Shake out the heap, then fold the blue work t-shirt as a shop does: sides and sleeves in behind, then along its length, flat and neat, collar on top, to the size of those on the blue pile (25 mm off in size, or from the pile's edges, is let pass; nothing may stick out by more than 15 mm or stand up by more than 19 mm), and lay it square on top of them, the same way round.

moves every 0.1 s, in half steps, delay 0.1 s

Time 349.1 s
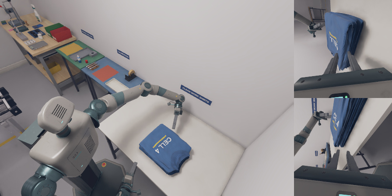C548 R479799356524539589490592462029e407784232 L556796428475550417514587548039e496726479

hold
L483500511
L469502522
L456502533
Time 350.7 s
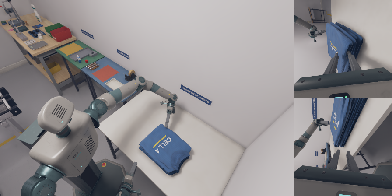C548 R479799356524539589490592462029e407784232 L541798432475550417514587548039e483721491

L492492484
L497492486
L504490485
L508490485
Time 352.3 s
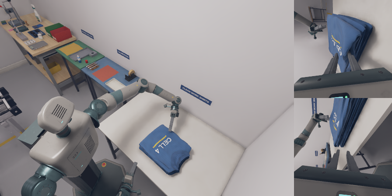C548 R479799356524539589490592462029e407784232 L548795421475550417514587548039e489723486

L511496486
L509498487
L508500489e519502484
L506506490
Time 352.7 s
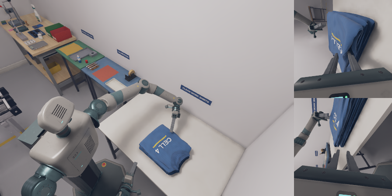C548 R479799356524539589490592462029e407784232 L551795419475550417514587548039e491724484

L505508493
L504510494
L500508496
L499506498
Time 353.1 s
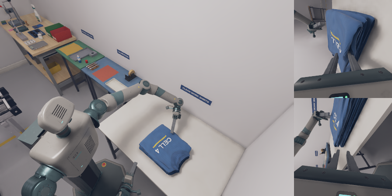C548 R479799356524539589490592462029e407784232 L552797418475550417514587548039e492725482

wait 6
L496500497
hold
L496502495
L496500495
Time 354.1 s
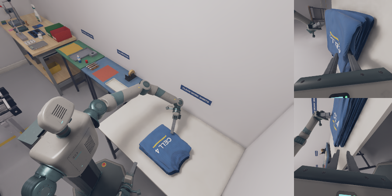C548 R479799356524539589490592462029e407784232 L552798418475550417514587548038e493725482

L493500495
L492500493
L492500493
L489500492
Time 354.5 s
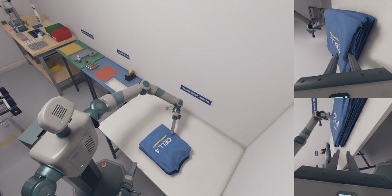C548 R479799356524539589490592462029e408784232 L552798417475550417514587548038e493725482

L488500490
L488500490
L488500490
L488500490
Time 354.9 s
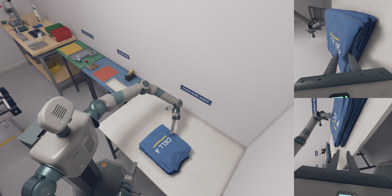C548 R479799356524539589490592462029e407784232 L551798416476550417514587548038e492725483

L485500487
L485500487500502500500
L486500489
L488500490
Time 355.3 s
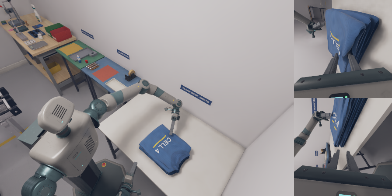C548 R479799356524539589490592462029e407784232 L549798415476550417514587548038e491724484

hold
L493500495
hold
hold
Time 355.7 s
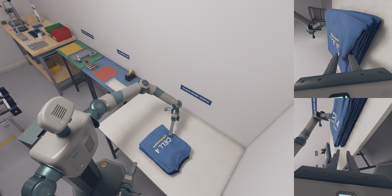C548 R479799356524539589490592462029e407784232 L548798414475550417514587548038e491724484

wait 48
L495494498
L496490497
L496484497
L497480499
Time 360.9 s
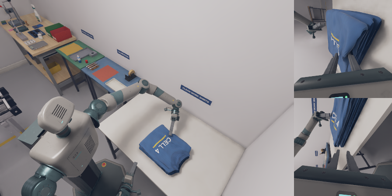C548 R479799356524539589490592462029e407784232 L548798414475550417514587548039e491724484

L501478506
L505480511
L510486515
L511492517
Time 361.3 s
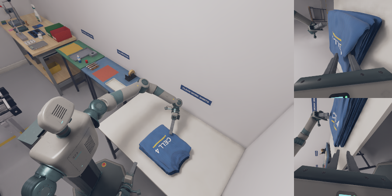C548 R479799356524539589490592462029e407784232 L549794415475550417514587548039e490723485

L511496517
L511496519
L511496519
L511496519
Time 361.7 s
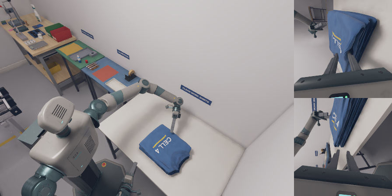C548 R479799356524539589490592462029e407784232 L551794418475550417514587548039e491723484

L511496517
L511496517
L509496518
L510496520
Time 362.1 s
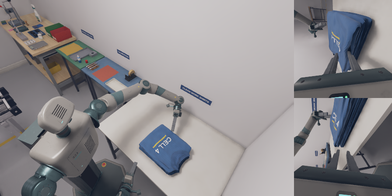C548 R479799356524539589490592462029e407784232 L553794422475550417514587548039e493724482

L510496520
L511496519
L511496517
L510496515
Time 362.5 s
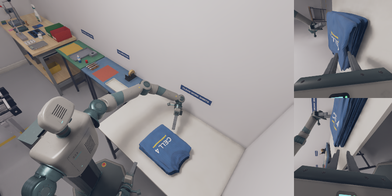C548 R479799356524539589490592462029e407784232 L556794425475550417514587548039e494725481

L507496514
L505496511
L502498508
L499498503
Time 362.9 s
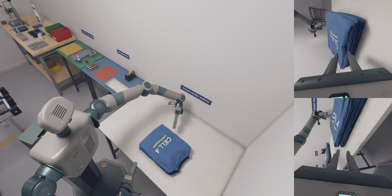C548 R479799356524539589490592462029e407784232 L557793428475550417514587548039e496726479

hold
hold
L498494501501504497500
L500490504501510493500
L500484509503518488500
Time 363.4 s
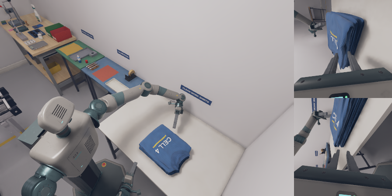C548 R479799356524539589490592462029e407784232 L557793428475550417515587548039e496726478

L501482511506524484500
L500478513506530479500
L501476515505534478503
L501476515506536477500
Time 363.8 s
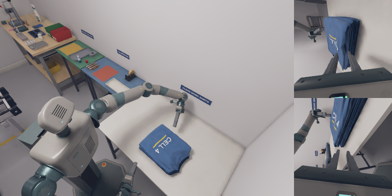C548 R479799356524539589490592462029e407784232 L558791430469554422528584547039e499724475

L500478513506536477500
L497482512506538475500
L495484509506538475500
L495486507506538475500
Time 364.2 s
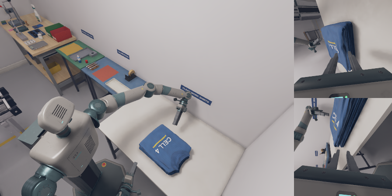C548 R479799356524539589490592462029e407784232 L559788433461562432549577541042e503721472

L493488504508538476505
L490490503507538474500
L487490502506538475500e500472504
L485490501506538475500
